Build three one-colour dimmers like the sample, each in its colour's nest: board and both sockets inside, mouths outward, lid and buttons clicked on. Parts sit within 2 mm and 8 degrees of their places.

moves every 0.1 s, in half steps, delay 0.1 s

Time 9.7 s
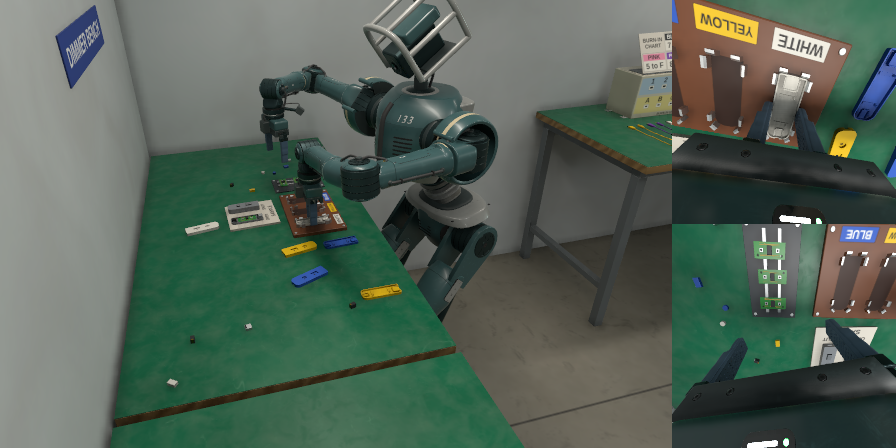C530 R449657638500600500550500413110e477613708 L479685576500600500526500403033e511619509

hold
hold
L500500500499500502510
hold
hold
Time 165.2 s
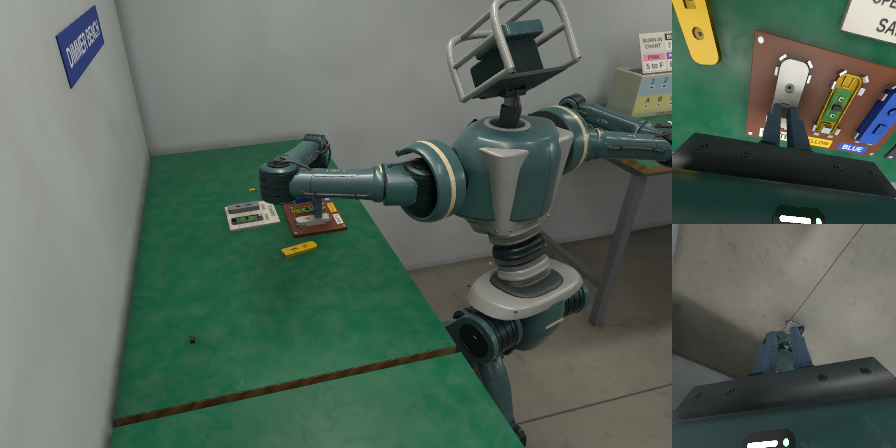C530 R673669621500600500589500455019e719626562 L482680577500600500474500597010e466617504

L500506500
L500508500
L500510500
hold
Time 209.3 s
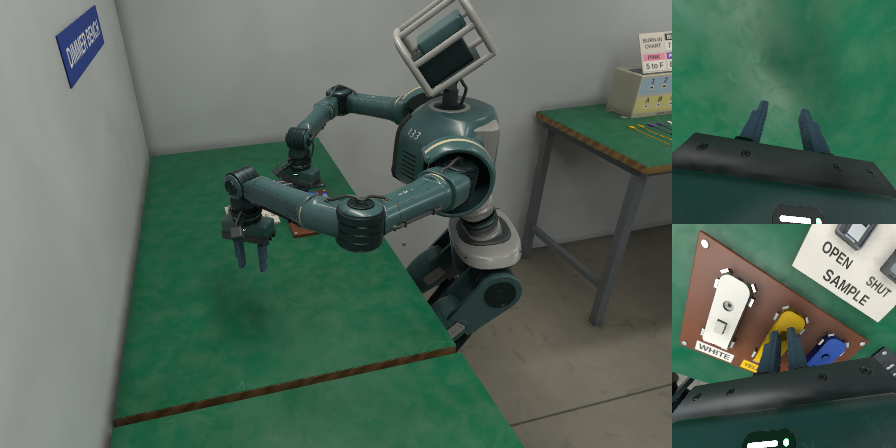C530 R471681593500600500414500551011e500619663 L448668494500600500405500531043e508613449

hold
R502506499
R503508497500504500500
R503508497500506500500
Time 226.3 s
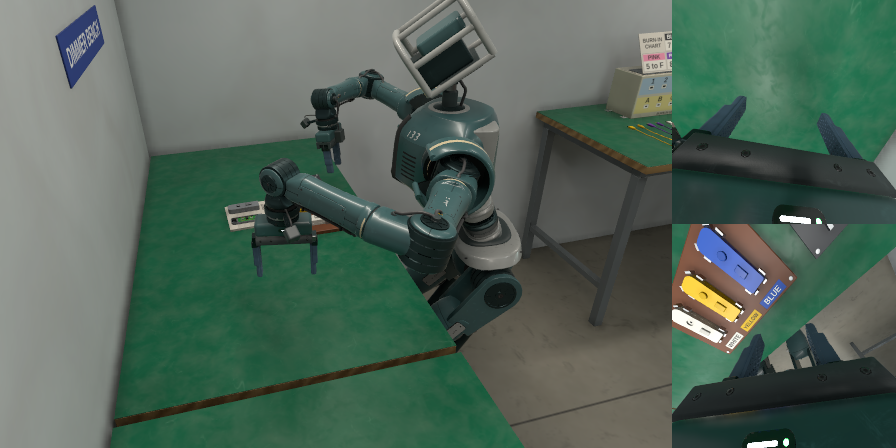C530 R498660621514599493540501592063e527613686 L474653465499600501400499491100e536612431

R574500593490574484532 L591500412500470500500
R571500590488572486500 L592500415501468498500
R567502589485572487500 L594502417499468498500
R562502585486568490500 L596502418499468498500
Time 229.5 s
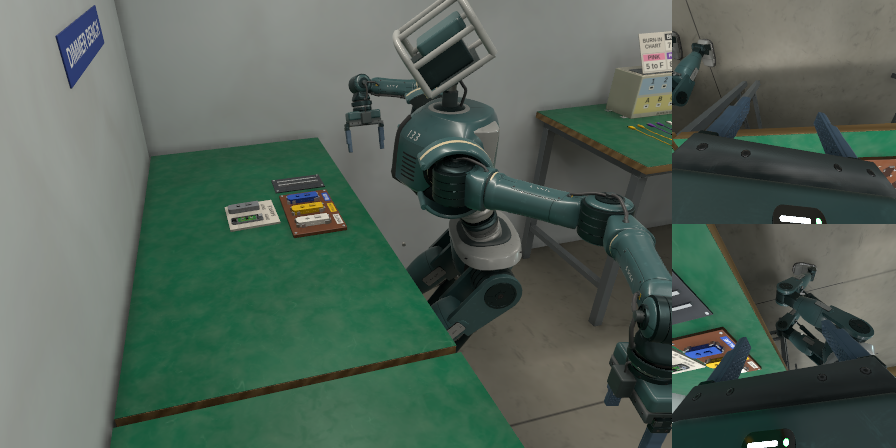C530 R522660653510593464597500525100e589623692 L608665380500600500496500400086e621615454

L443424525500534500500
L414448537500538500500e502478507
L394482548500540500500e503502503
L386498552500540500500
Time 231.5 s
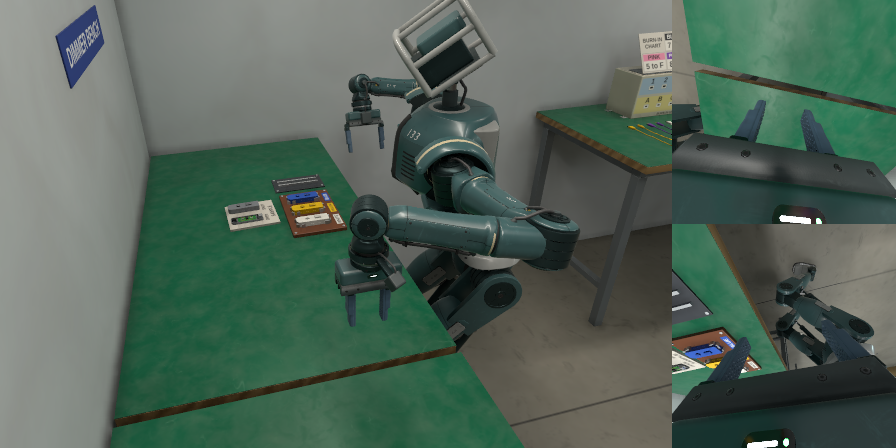C530 R522660653510593464597500526100e589623692 L512656432500600500403500475050e586612430

hold
B500500499
B499500492
B497499480
B494498465
B492497452
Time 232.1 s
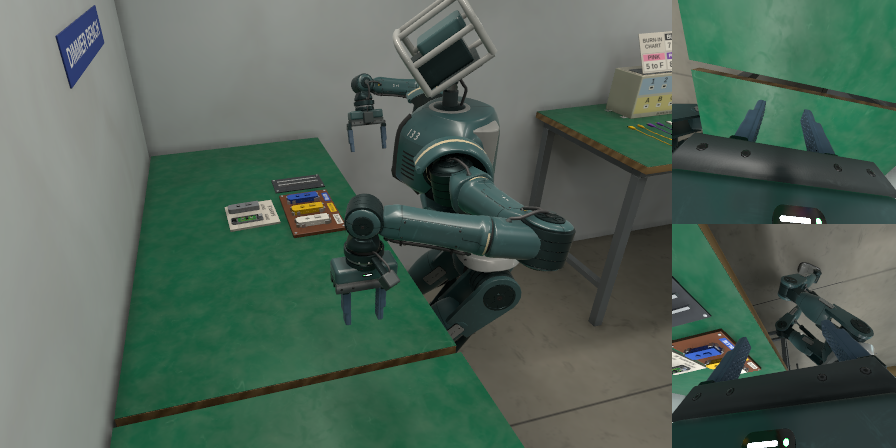C530 R526660655509593463597500523100e593623692 L509656434500600500402500478050e583612430

B491497442
B490497434
B489497430
B489497428
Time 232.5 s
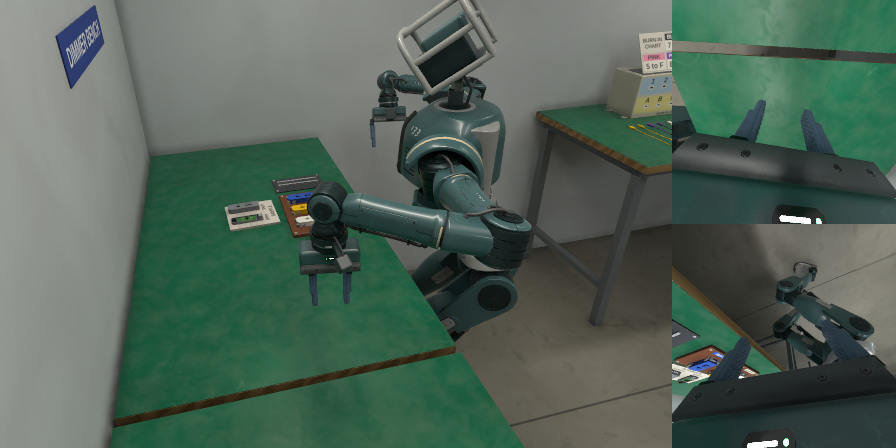C530 R546660663502593462600500506100e619623688 L492656449500600500400500495050e564612432

B489497430
B490497436
B492497444
B493498454
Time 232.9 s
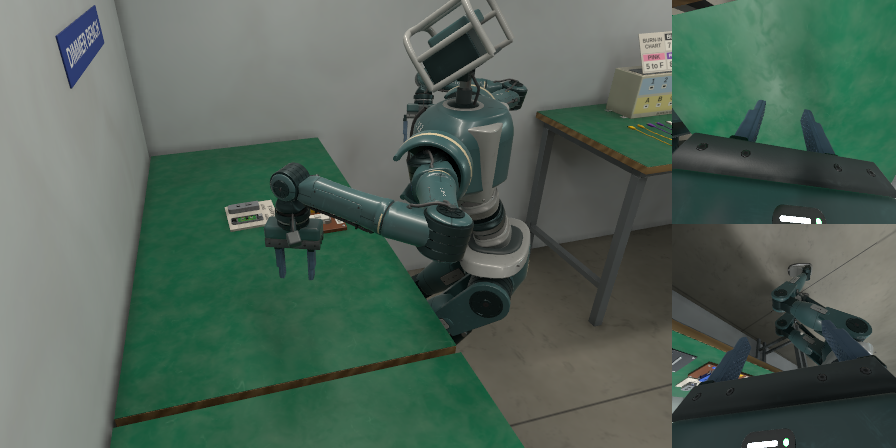C530 R574660668494593463599500484100e650623677 L475656470500600500401500516050e542612439

B495499466
B497499481
B499500492
B500500489
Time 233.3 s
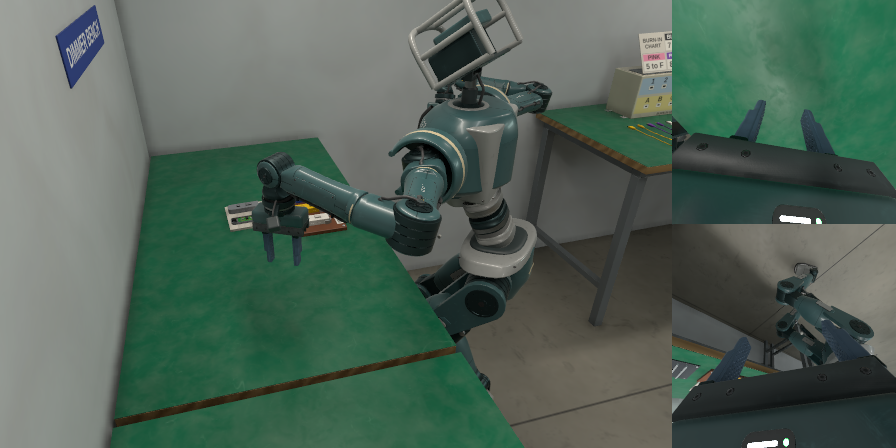C530 R587660669490593464597500474100e665623669 L468656482500600500404500527050e531612444

B500500476
B499501461
B498501448
B498501439
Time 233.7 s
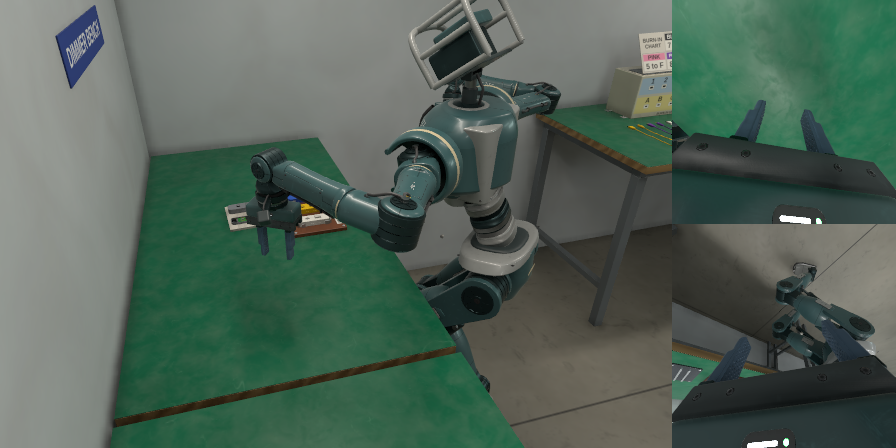C530 R595660668488593464594500467100e672623664 L463656491500600500406500533050e523612448

B498501432
B499501429
B499502429
B498502432
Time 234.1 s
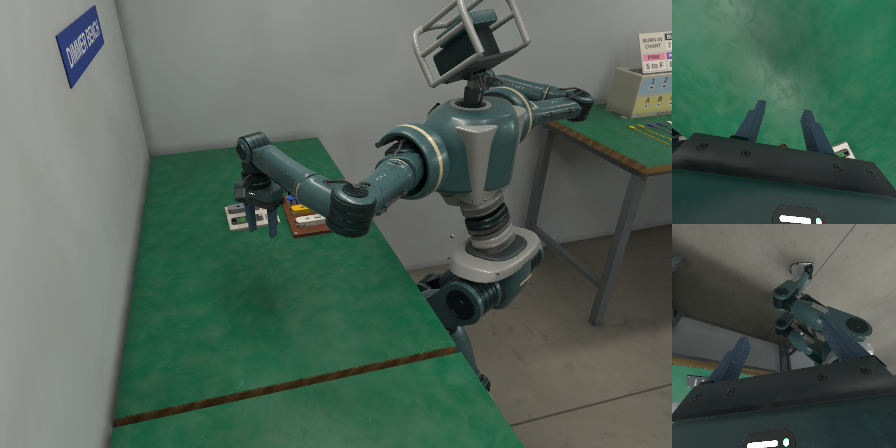C530 R617660664481593468586500449100e691623644 L451656517500600500414500552050e502612462

B498501437
B499501446
B499501459
B499500472
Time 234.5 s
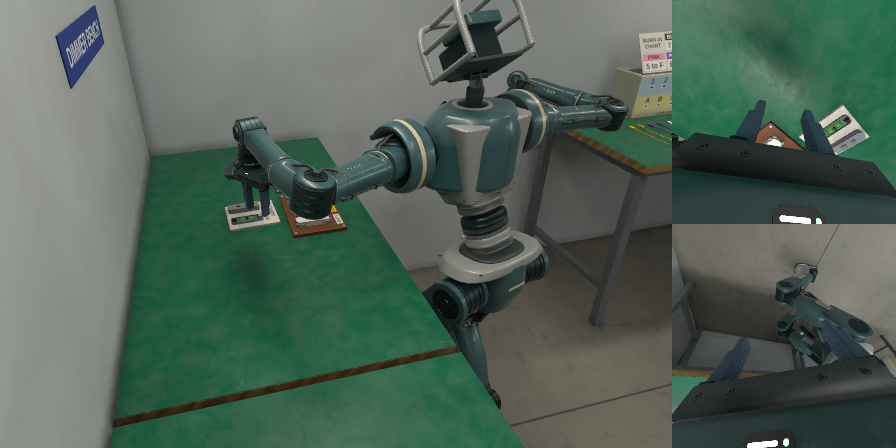C530 R636660656475593472574500433100e705623621 L446656543500600500426500567050e484612480

B500500487
hold
hold
hold
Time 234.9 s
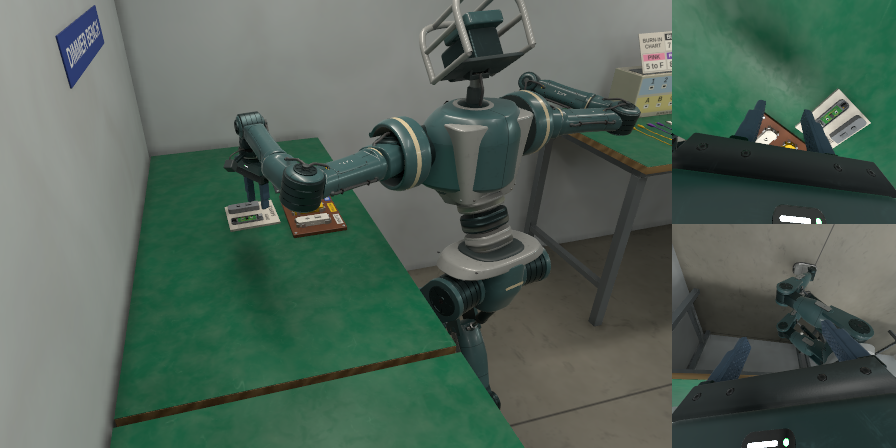C530 R641660653473593473571500429100e708623615 L445656550500600500430500571050e480612485

hold
hold
R508508509506484493460
R516518517514466489460
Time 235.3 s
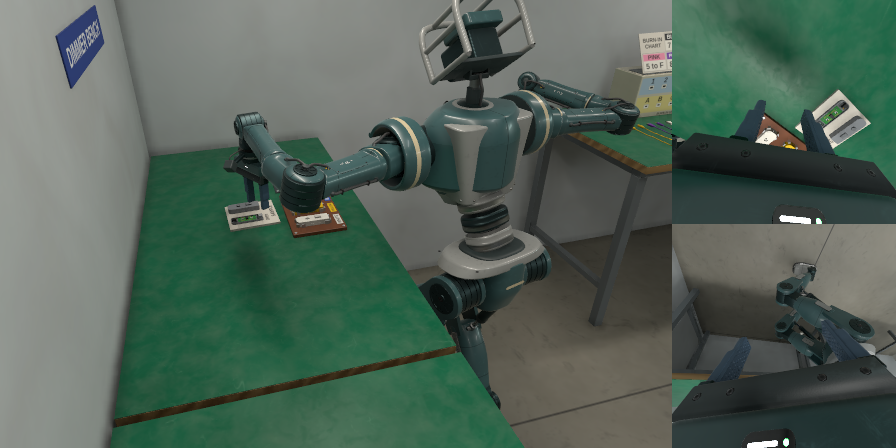C530 R641660653474593473572500431099e708623615 L445656550500600500429500571050e481612485

R510522522516440490460
R499522525517418491460
R482522539521406494460
R466520550520402496463
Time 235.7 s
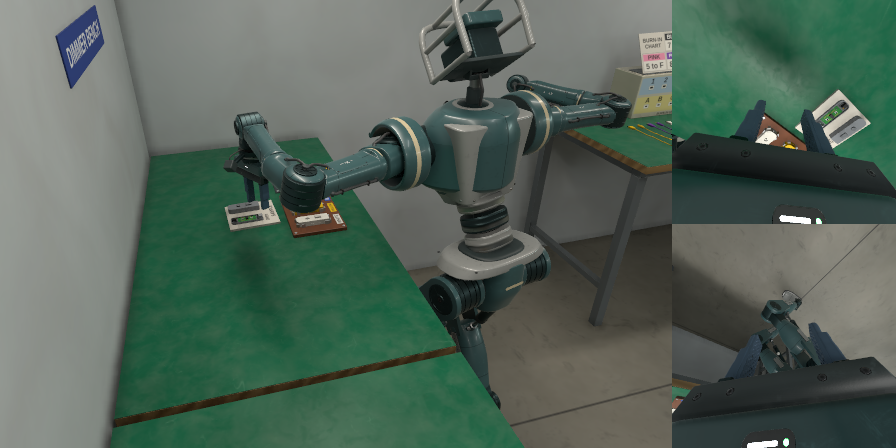C530 R642665658494597478597500475062e706621623 L445656550500600500429500571050e481612485

R449516560521400500500
R431514563519400506500
R411514561518402510500
R397514557517400511500e437490579 Le499500502
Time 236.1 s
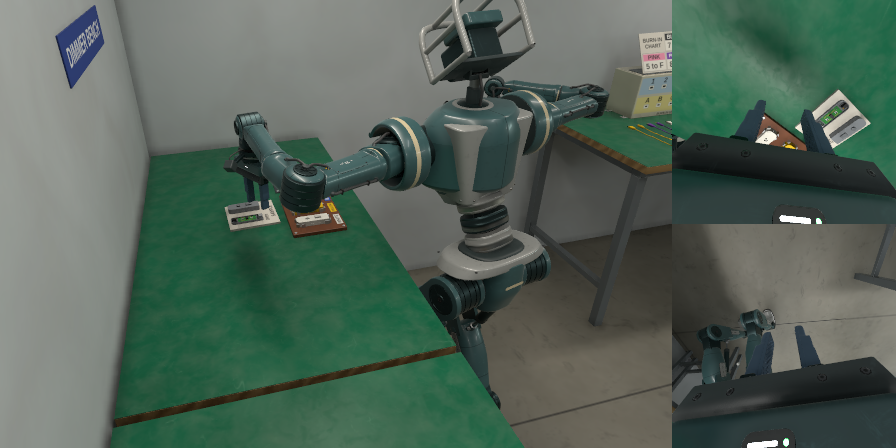C530 R629669671504600493587501549030e697618641 L445656550500600500429500571050e481612485

R401510539510402509500e435488570
R408510521503400505500e433490563
R411516511499400502500
R410522508501402504500
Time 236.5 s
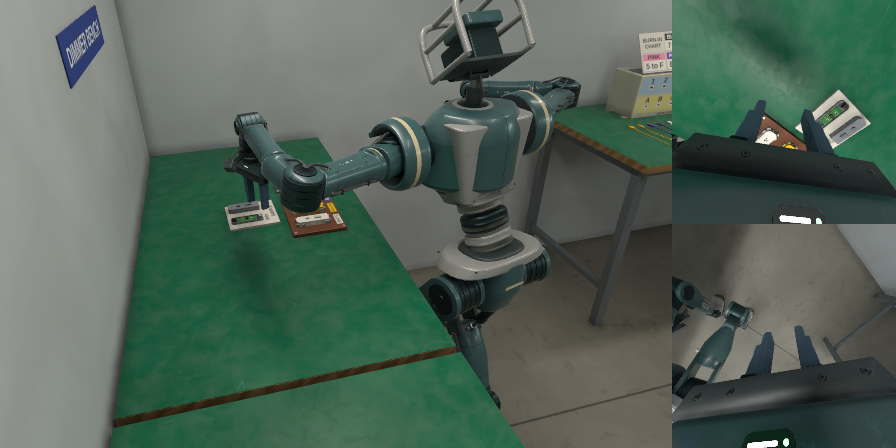C530 R608672679501600499529500596030e682616658 L445656550500600500429500571050e480612485

R381528492499400518500
R354534471493400531500
R364540445486400533500
R396544421481402528500e432532526
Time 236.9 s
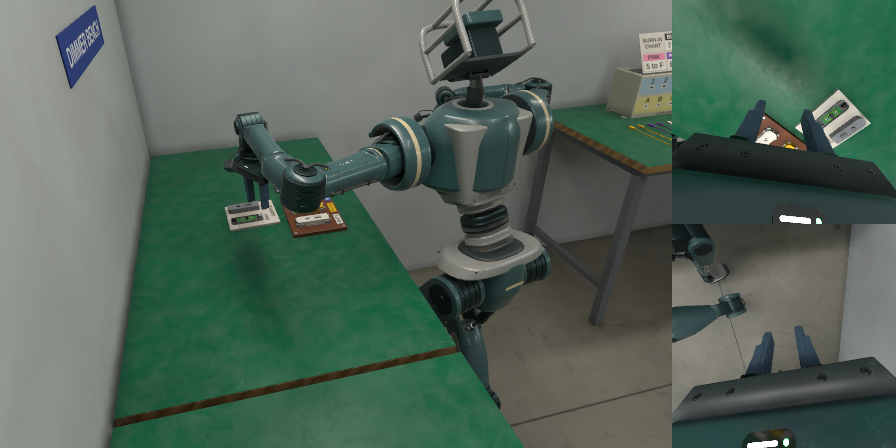C530 R580679675487599492455501589030e665619669 L445656550500600500429500571050e480612485

R434548399475402526500e443534516
R473548389471402521500
R517546386466400515500
R554540395462402509500
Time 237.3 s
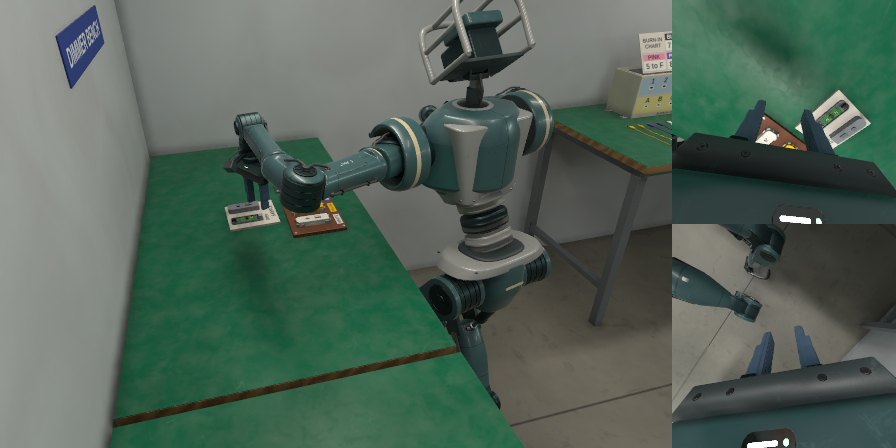C530 R569689653488592462406501533030e651627674 L445656550500600500429500571050e480612485

R590538414460402501500
R609536437462408495500
R594532451466432490500
R570528456467456486500
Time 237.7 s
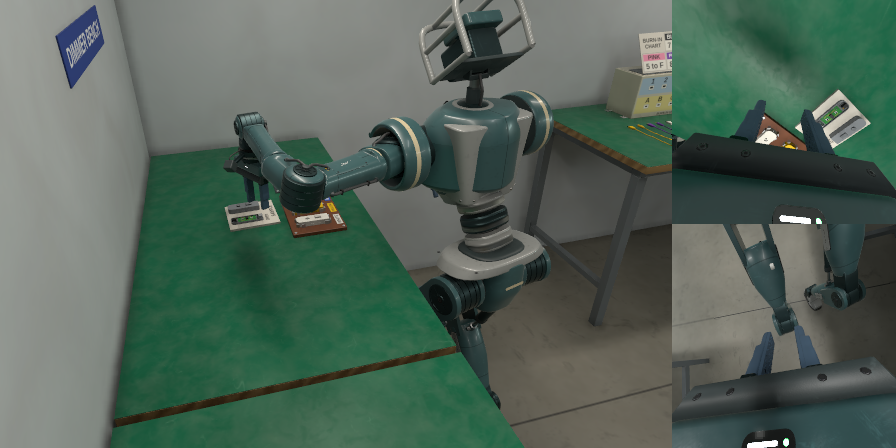C530 R588697635523577440407500464030e649636673 L445656550500600500429500571050e480612485

R537524453469478485500e474530496
R514522446470492483500e468534495
R503520447472498483500e469540491
R500518452472500483500e470540489
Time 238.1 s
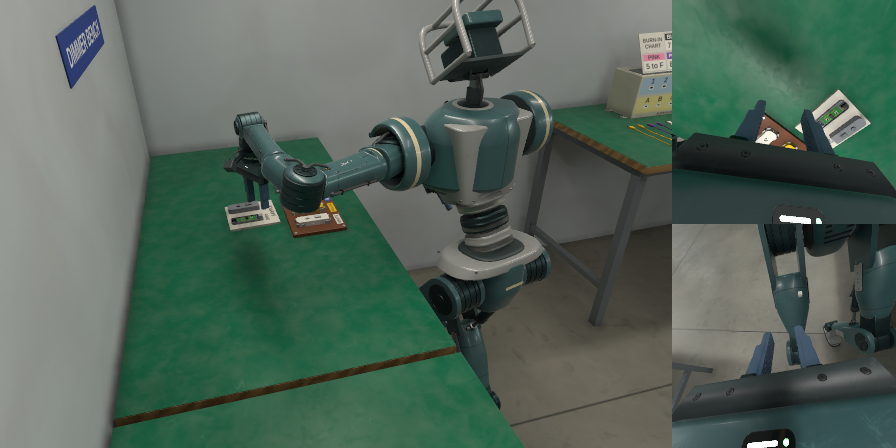C530 R595703624541557428413500450030e644644672 L445656550500600500429500571050e480612485

R497516455472502483500
R496514459474502484500
R493514462474500484500
R491512466474500484500
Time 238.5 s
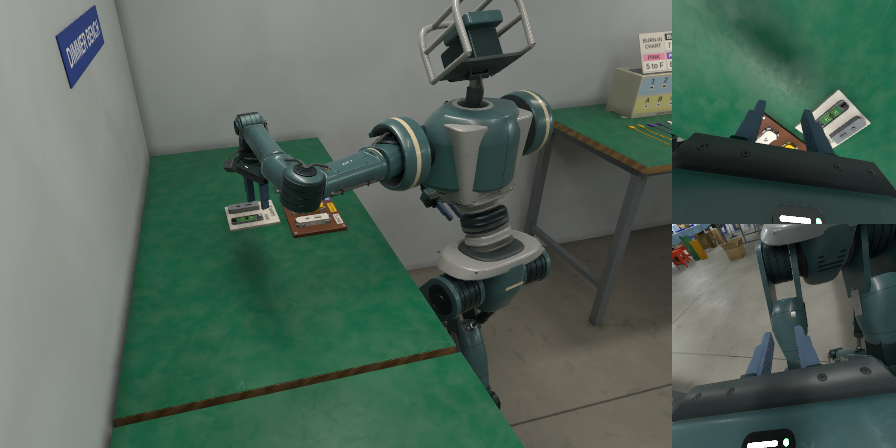C530 R595706614546535418413500451030e638653669 L445656550500600500430500571050e480612485

R488510471473500486500
R486510477475500486500
R490508484482500490500
R494504492489500495500
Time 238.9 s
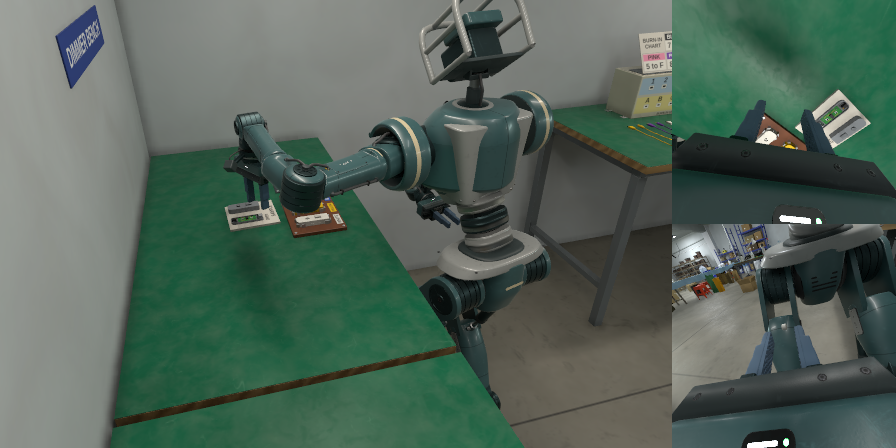C530 R592708609549513414413500451030e630662664 L445656550500600500429500571050e480612485

R497502497495500496500
hold
hold
R518506482502500501494
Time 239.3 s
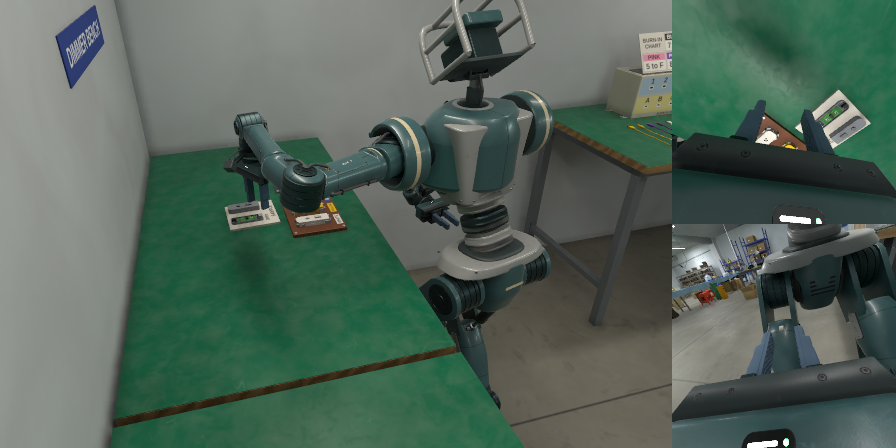C530 R591709608549508413413500451030e628664662 L445656550500600500429500571050e480612485

R533510466
R532510464
R520506475e513500500
R510502486
